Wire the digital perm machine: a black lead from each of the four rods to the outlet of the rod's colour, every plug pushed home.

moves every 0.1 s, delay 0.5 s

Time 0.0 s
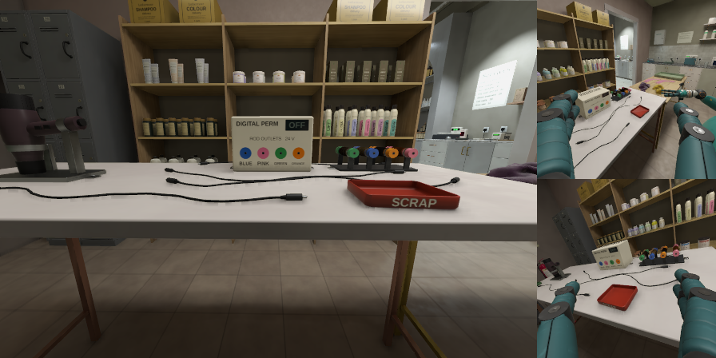C513 R587488298455507589588524542126t500425646i512574647m488574647e618517178 L440431271578507562562506422126t500575645i512426647m488426647e364492256 E509512

hold
R500497500 L500497499
R500489500501500500500e497499503 L500490498501500500500e503490507
R500480499e494494505 L499482497e505482511
R500474500e495487506 L499476498501500500500e505475509
R500471500500500500500e499483506 L500472498e503471506
R500472499501500500500e499482504 L500473498e503473504
R499476499e498482502 L500476498501500500500e504478502
R499479499e497482501 L499479499e505482500
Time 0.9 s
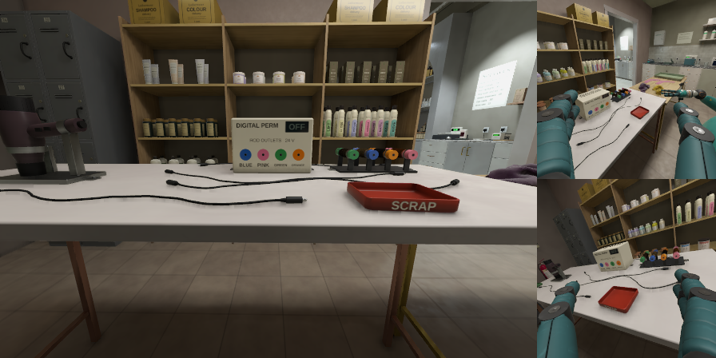C513 R587487297455506589588523542126t500425646i512574647m488574647e618518179 L440430270578506562562506422126t500575645i512426647m488426647e364491257 E509512

R500480500e498482501 L499480500e501484489
R500482500e498482501 L500482501e493489470
R500486500499500500500e498483500 L501485503499499500500e493492467
R500495501498500500500e496486498 L501492504498499500500e501496481
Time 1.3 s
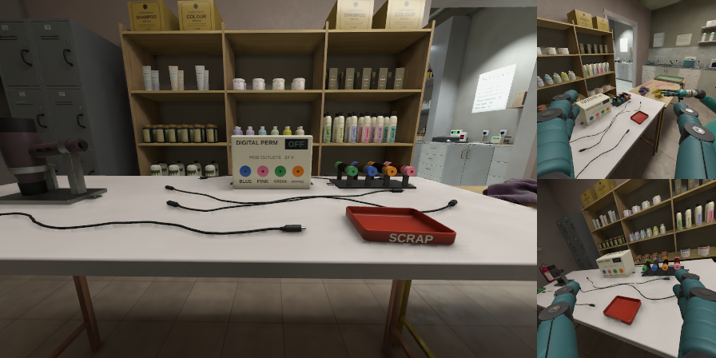C513 R587486295455504589588523543126t500425646i512574647m488574647e617525180 L439431267578505562562507422126t500575645i512426647m488426647e366492258 E509512

R500504502497500500500 L501500506498500500500e506501498
R501506502 L500503505498500500500
hold
hold
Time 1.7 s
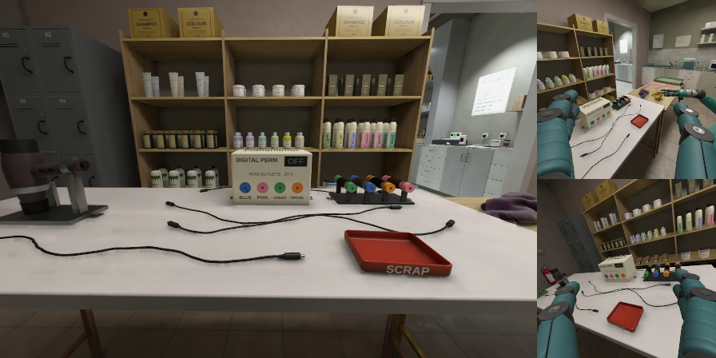C513 R587489294455504589588523543126t500425646i512574647m488574647e615529179 L439434266578505562562508422126t500575645i512426647m488426647e365497251 E509512

L500498498
R500498500
L502499499500501500500
L504499498499503499500
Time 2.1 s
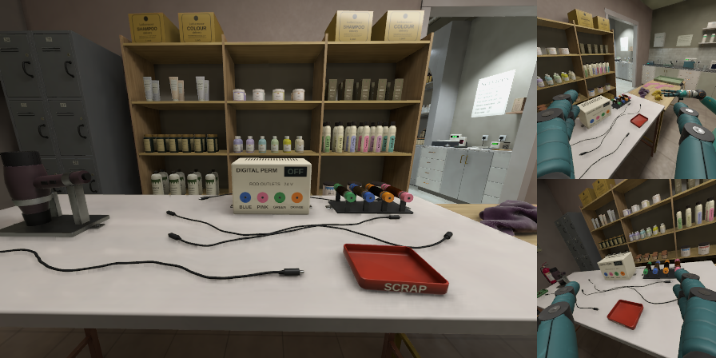C513 R587496294455507589588524542126t500425646i512574647m488574647e614531178 L439439268578507562562505422126t500575645i512426647m488426647e366503247 E509512

L507499497497505498500
L511498496495508496500
L515498494493510495500
L517497492491512494500
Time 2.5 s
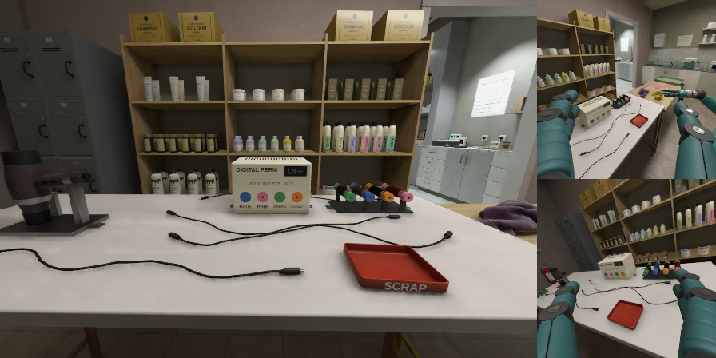C513 R587495294455507589588524542126t500425646i512574647m488574647e614531178 L439439267578507562562505422126t500575645i512426647m488426647e366502247 E509512

L519496490489515493500
L520494488486517491500
L520492487484519490500
L519490486481520489500
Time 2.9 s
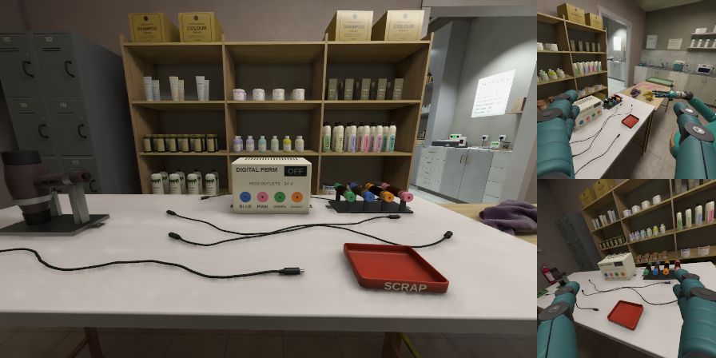C513 R587495294455507589588524542126t500425646i512574647m488574647e614531178 L442439266583507556556500417126t500575645i512426647m488426647e366502248 E509512

L519487486478521488500e503501506
L517484487475522487500e504500506
L514481490471522487500e505501509
L512478495468523487500e507501511
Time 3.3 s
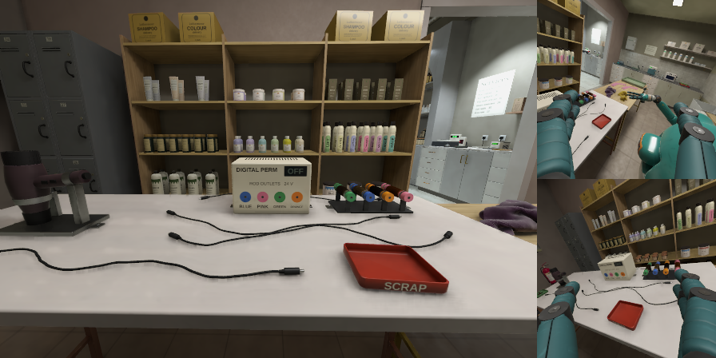C513 R587495294455507589588524542126t500425646i512574647m488574647e614531178 L452436261595505532532477408126t500575645i512426647m488426647e367502251 E509512

L510475502465523487500e506501511
L508473510461522487500e507501511
L507474519458521487500e508502511
L508476529455520488500e508501511
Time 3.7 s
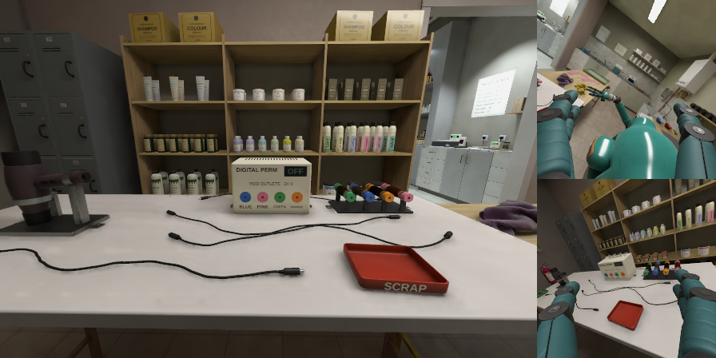C513 R587495294455507589588524542126t500425646i512574647m488574647e614531178 L460430254600493500496443418126t500575645i512426647m488426647e369502254 E509512

L510481542452520489500e508501511
L513488552450518490500e508500511
L517498562448516492500e508500510
L522512569446514494500
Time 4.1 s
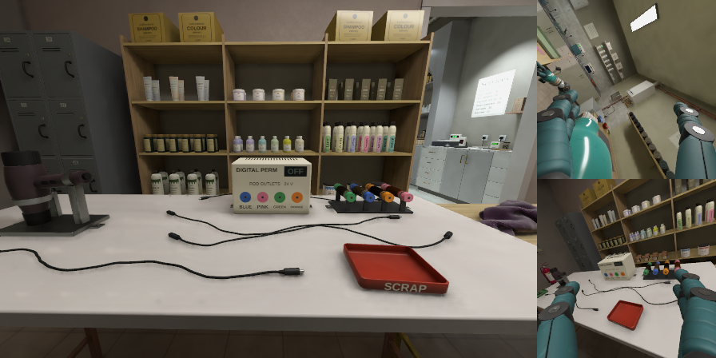C513 R587495294455507589588524542126t500425646i512574647m488574647e614531178 L463418255592468477462414467126t500575645i512426647m488426647e372502259 E509512

L527526573445512497500
L532543574444510499500
L535556571443507500500
L533555557446504501500
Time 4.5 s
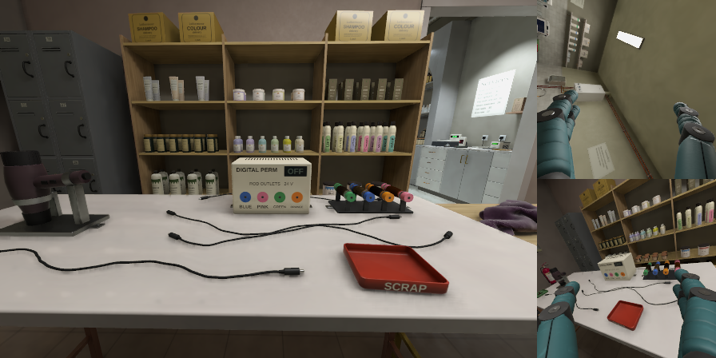C513 R587495294455507589588524542126t500425646i512574647m488574647e614531178 L468410275579440487450425544126t500575645i512426647m488426647e376502264 E509512

L527543538454501502500e506483513
L521532524460498503500
L517530515463496504500
L513533511465494505500
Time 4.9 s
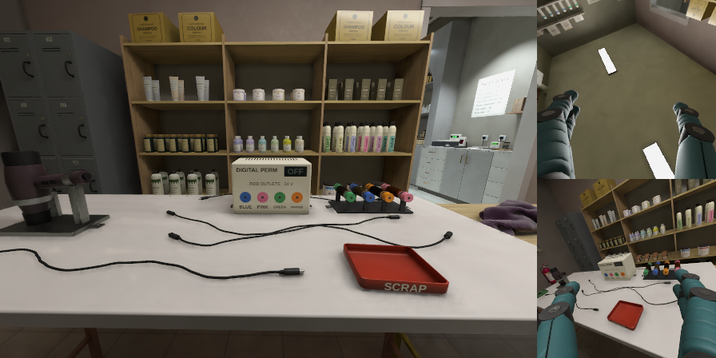C513 R587495294455507589588524542126t500425646i512574647m488574647e614531178 L481424308577441524462488592126t500575645i512426647m488426647e380502268 E509512

L508537507468493507500e503475510
L503539503470492508500e502473508
L498539500472490508500e503475507
L494537498474489509500e504478506
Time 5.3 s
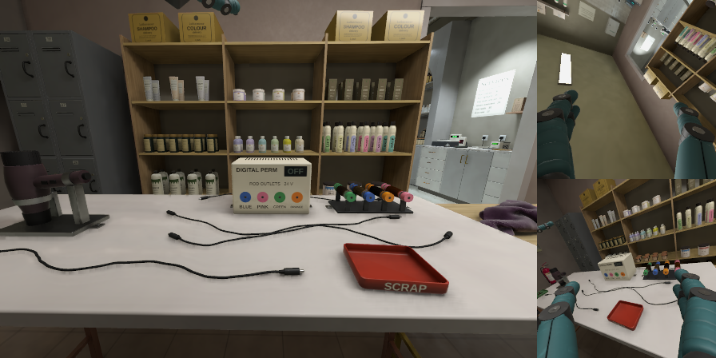C513 R587495294455507589588524542126t500425646i512574647m488574647e614531178 L493442325579471554463547580126t500575645i512426647m488426647e383497274 E509512

L489536495477488510500e504479506
L486533493480488510500e503481505
L484531492481488510500e504484504
L482524490484488509500e503483503
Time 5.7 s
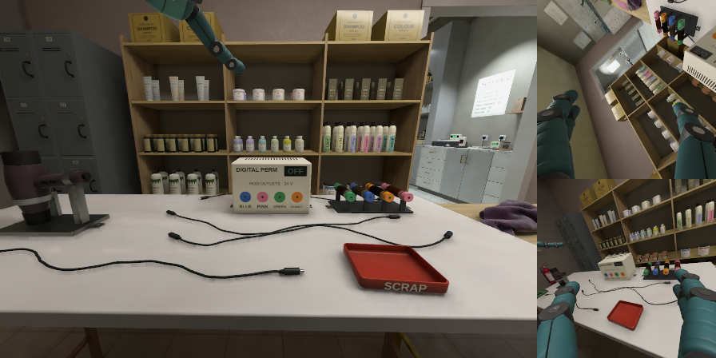C513 R587495294455507589588524542126t500425646i512574647m488574647e614531178 L496459327574508567450574546126t500575645i512426647m488426647e385487279 E509512

L481522490487488509500e503485502
L481521491488489509500e503488502
L482513492491491508500e502488501
L484513493492492507500e502491502
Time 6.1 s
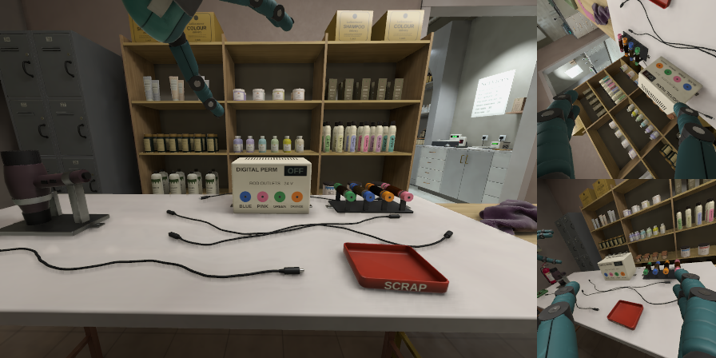C513 R587495294455507589588524542126t500425646i512574647m488574647e614531178 L492474326560538570436576514126t500575645i512426647m488426647e386479281 E509512

L486510493494493506500e502493502
L489505494496494505500e502493501
L491504496497496504500
L495503498498498502500
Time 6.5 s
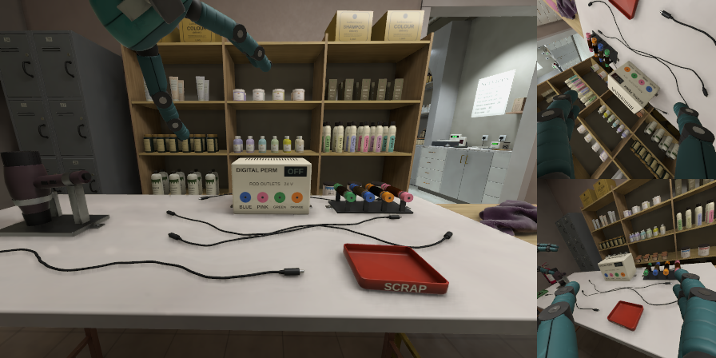C513 R587495294455507589588524542126t500425646i512574647m488574647e614531178 L483486321539561569426565485126t500575645i512426647m488426647e388473282 E509512

L498502499499499501500
hold
hold
hold
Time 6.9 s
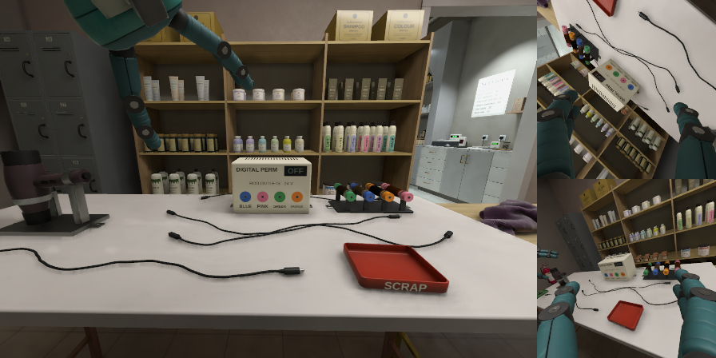C513 R587495294455507589588524542126t500425646i512574647m488574647e615531178 L477490318527569567423557473126t500575645i512426647m488426647e388469282 E509512

hold
hold
hold
hold
hold
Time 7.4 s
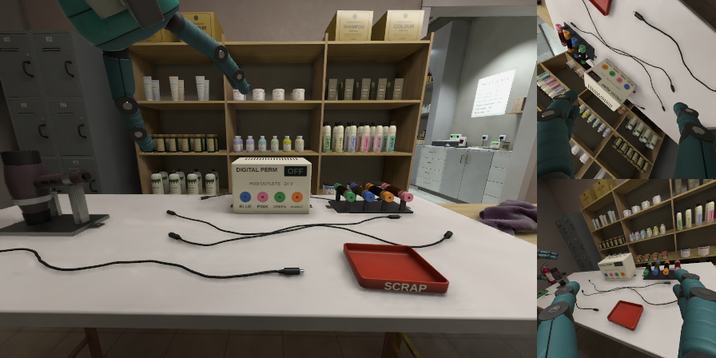C513 R587495294455507589588524542126t500425646i512574647m488574647e614531178 L476490318525571566422555471126t500575645i512426647m488426647e388468282 E509512

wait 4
E501512
E503537
E506566
E507583
E506578
E504552
hold
hold
hold
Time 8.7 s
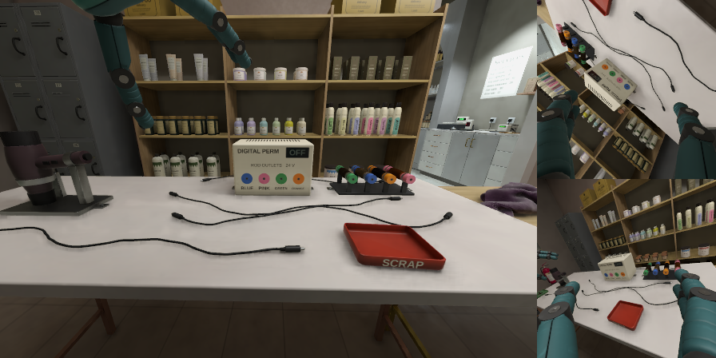C518 R587493294456507590588524541126t500425646i512574647m488574647e614529178 L476489318526570566422556471126t500575645i512426647m488426647e389467283 E509517

hold
hold
hold
R500498500500500497500
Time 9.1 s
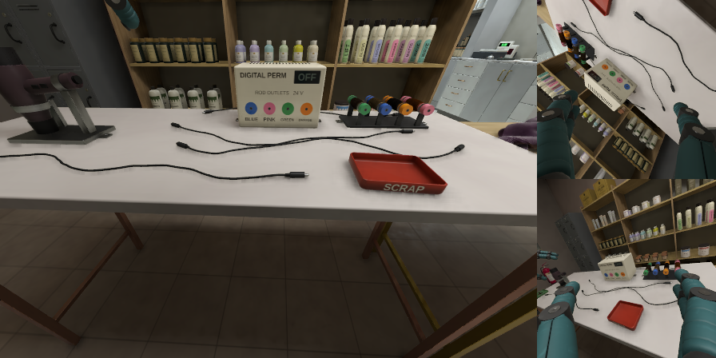C535 R589487293458507591589524539126t500425646i512574647m488574647e613523176 L479482320527570565421556473126t500575645i512426647m488426647e390460286 E511534

R501496501500501493500
R502492501500501487500
R502489501500501481500
R503486502499501474500
R504485503498501468500
R505485503498500465500
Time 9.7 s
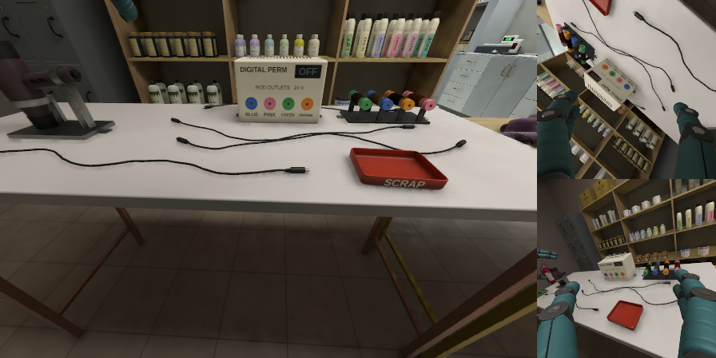C536 R589486293458507591589522539126t500425646i512574647m488574647e613522176 L479481320527570565421556473126t500575645i512426647m488426647e390459287 E511535

R504486502497498465500
R504488502496497465500
R504490503495496465500
R504492503494495465500
